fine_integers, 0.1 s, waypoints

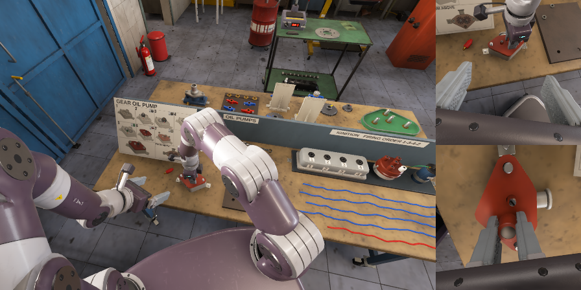R 471 -49 69, 0 0 -100, 90 -44 0, 23. L 358 95 283, 45 -51 -73, -75 -66 -1, 94. Base. Camera 14 -22 905, 58 -18 -79, -30 -95 0
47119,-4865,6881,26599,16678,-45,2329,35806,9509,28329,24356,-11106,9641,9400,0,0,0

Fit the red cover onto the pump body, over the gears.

47167,-4851,6504,26531,16739,134,1345,35782,9496,28338,24356,-11114,9653,9400,28,-43,6
